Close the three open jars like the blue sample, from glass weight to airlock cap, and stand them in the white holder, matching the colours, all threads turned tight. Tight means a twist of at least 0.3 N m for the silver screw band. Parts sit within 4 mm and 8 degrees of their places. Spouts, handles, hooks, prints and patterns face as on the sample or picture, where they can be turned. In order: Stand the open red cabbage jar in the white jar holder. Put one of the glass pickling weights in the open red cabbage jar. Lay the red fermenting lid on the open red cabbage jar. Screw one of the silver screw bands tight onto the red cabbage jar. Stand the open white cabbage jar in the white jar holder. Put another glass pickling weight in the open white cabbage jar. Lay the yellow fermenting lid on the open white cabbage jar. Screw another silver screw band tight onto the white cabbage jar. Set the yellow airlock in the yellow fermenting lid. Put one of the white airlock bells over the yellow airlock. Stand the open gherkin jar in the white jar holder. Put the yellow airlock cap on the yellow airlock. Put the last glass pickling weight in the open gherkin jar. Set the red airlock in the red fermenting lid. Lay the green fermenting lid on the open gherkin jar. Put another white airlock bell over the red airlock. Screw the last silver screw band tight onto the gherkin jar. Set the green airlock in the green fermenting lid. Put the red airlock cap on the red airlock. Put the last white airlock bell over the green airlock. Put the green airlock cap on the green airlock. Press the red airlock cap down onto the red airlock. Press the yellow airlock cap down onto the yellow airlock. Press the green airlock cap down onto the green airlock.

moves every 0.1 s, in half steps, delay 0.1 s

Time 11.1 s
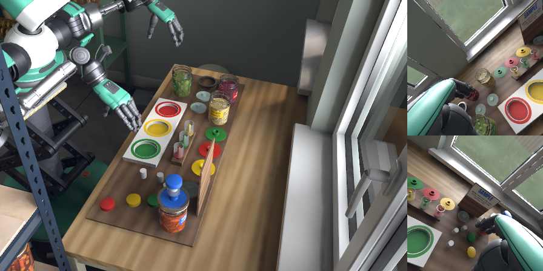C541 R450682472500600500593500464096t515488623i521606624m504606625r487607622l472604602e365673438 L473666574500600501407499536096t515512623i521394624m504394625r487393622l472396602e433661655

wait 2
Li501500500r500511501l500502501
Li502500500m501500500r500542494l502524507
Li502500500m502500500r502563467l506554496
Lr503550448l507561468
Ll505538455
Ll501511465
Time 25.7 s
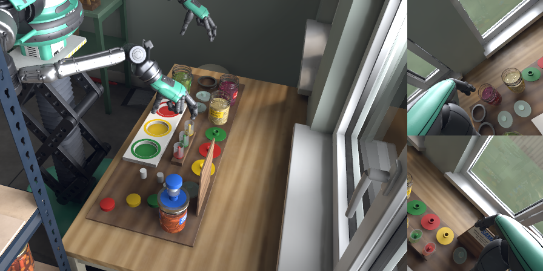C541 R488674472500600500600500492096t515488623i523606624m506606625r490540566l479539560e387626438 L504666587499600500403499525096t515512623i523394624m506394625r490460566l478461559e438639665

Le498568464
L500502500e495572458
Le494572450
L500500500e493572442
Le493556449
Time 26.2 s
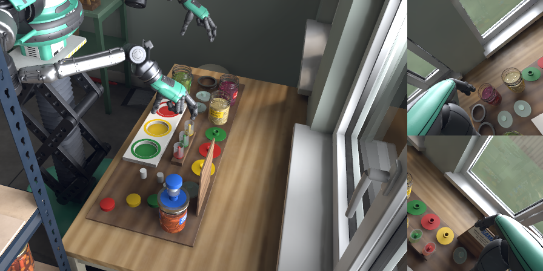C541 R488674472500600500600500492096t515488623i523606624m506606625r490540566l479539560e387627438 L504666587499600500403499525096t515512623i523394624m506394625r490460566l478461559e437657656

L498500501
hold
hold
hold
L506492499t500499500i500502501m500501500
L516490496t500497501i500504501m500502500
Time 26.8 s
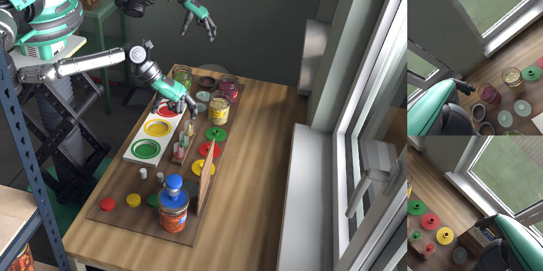C541 R488674472500600500600500492096t515488623i523606624m506606625r490540566l479539560e387627438 L504666587500600500403500525096t515512623i523394624m506394625r490460566l478461559e436664649

L534502492t500487504i500509503m500507501r500500498l501500499
L552524489t500495502i500502501m500502501r499500500l501500500
L566546487t500502500i501498500m501500500
L574562486m500498499r500500501l500500501
L579570486t500504499i500498499m500499499
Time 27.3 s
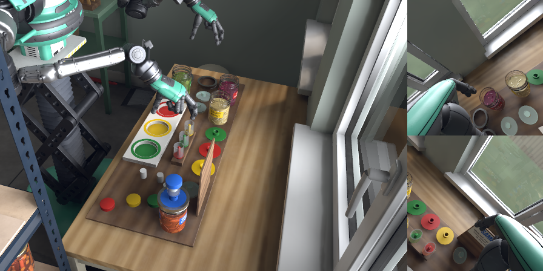C541 R488674472500600500600500492096t515488623i523606624m506606625r490540566l479539560e387627438 L514670585499600500403499525093t515506625i523399626m506397626r490460566l479461559e440663645

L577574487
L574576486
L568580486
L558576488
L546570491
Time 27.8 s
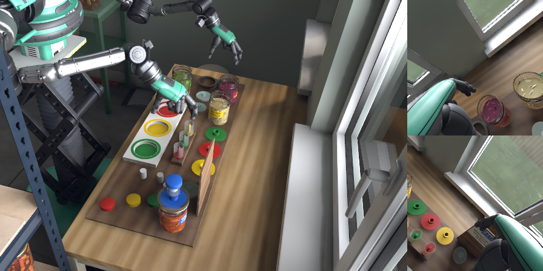C541 R488674472500600500600500492096t515488623i523606624m506606625r490540566l479539560e387627438 L531687582499600500403499525096t515510624i523397625m506396625r490460566l479461560e444664635

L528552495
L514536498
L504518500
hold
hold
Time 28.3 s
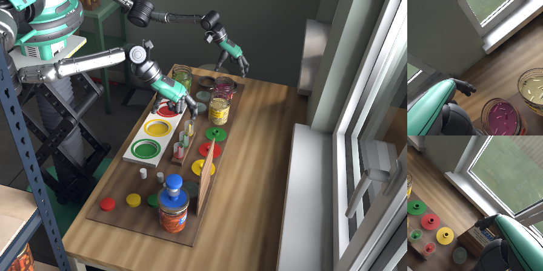C541 R488674472500600500600500492096t515488623i523606624m506606625r490540566l479539560e387627438 L540701580499600500403499525096t515510624i523397625m506396625r490460566l479461560e445665630

hold
L494490496
L486484488
L473486472
L460496463
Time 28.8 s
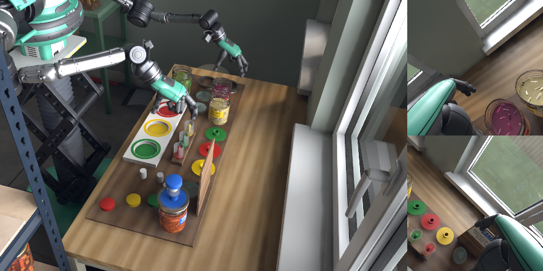C541 R488674472500600500600500492096t515488623i523606624m506606625r490540566l479539560e387627438 L538699579500600500403500525096t515510624i523397625m506396625r490460566l479461560e445665631

L464506465
L478512479
L492510492
hold
hold
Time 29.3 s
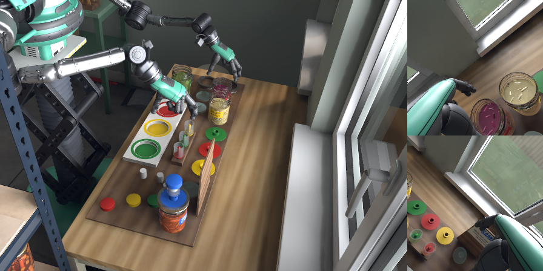C541 R488674472500600500600500492096t515488623i523606624m506606625r490540566l479539560e387627438 L532700573500600500403500525096t515510624i523397625m506396625r490460566l479461560e442668630

hold
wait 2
L502508499
L502520499
L502536499
L502546499
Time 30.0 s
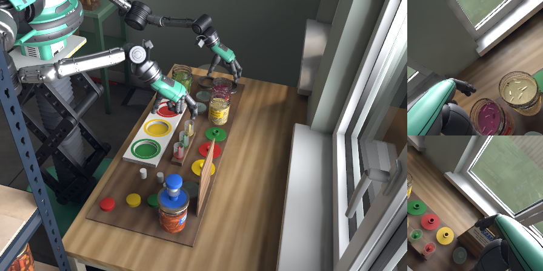C541 R488674472500600500600500492096t515488623i523606624m506606625r490540566l479539560e387627438 L532702573500600500403500525096t515510624i523397625m506396625r490460566l479461560e442669630

L500542500
L500530500
L498514501
hold
L500500500
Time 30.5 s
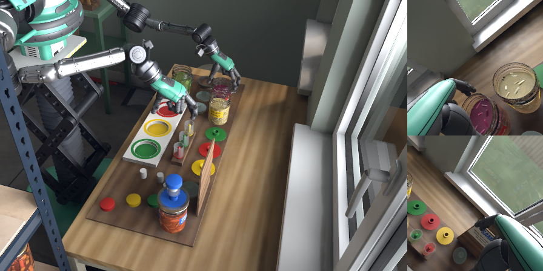C541 R488674472500600500600500492096t515488623i523606624m506606625r490540566l479539560e387627438 L532711573500600500403499525096t515510624i523397625m506396625r490460566l479461560e440671629

hold
Lt500496500i500504500m500503500
Lt500490500i500510500m500509500
Lt500487500i500513500m500512500
Lt500489500i500506500m500512500
Lt500499500i500505500m500505500
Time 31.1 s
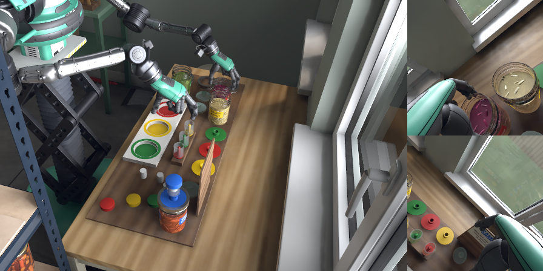C541 R488674472500600500600500492096t515488623i523606624m506606625r490540566l479539560e387627438 L532711573500600500403500525078t515500624i523408625m506407625r490460566l479461560e440671629

Lt500496500i500502500m501500500
R500500500 Lt500483501i500508501m500505500r500500498l500500499
Lt501470499i499512500m500511499r500500497l500500497
L500498500t502462497i499517500m499516498l501500497
Lr500500497
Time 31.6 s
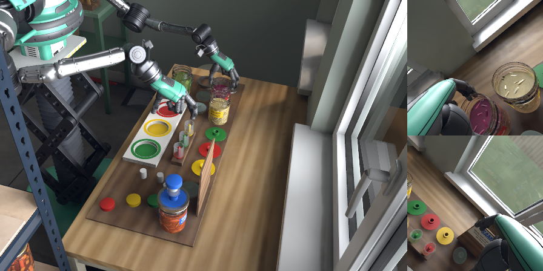C541 R488674472500600500600500492096t515488623i523606624m506606625r490540566l479539560e387627438 L532711573500600500403500525075t515499624i524410625m506409625r490460565l478461558e440671629

L502496499t502464496i499517499m500516498r500500497l501499498
L502486499l501500498
L500468500r500500497l500500498
L500434500i498518500l500500498
L498404501
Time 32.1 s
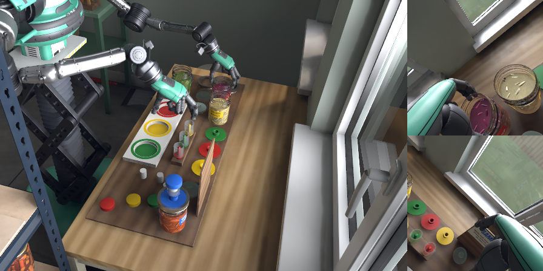C541 R489674472499600500600501492096t515488623i523606624m506606625r490540566l479539560e387627438 L532708573499600500403499525074t515498624i524410625m506409625r490460560l479460554e441670629

L497380499499498498500t502465496r500499497l500499498
L497374497
L495374498500496500500
L496374500501496502500r499499499l500499499
L493374499501496502500
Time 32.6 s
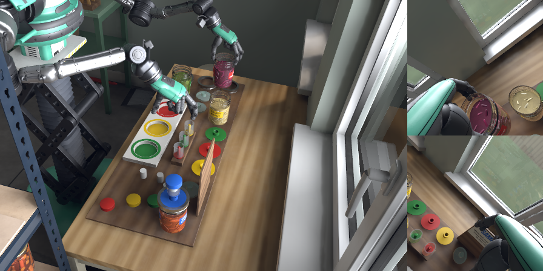C541 R488674472500600500600500492096t515488623i523606624m506606625r490540566l479539560e387627438 L532682573500600500403500523074t515497625i524410626m506409625r490459557l479459552e447664629

L490376496500496500500
L482388494r500498499
L478404494500498500500
L461442490500498500500e509482501
L441478484500496500500
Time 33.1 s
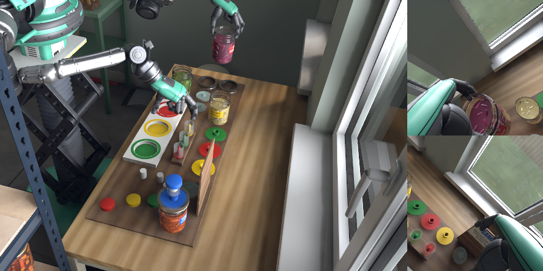C541 R488674472499600500600500492096t515488623i523606624m506606625r490540566l479539560e387627438 L529652572500600500402500520074t515497625i524410626m506409625r490457556l478458551e454653625

L416510477
L399522471501496502500
L389528469501496502500
L386528468
L386528468500496500500
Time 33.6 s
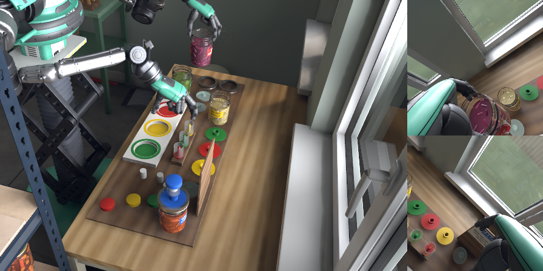C541 R489674472499600500600501492096t515488623i523606624m506606625r490540566l479539560e387626438 L508655566500600500401500517074t515497625i524410626m506409625r490457556l478458551e450660627

L391530468
L406534473501496502500
L425544477e474528505
L450568484501498502500e467528520
L470594491501496502500e455534532
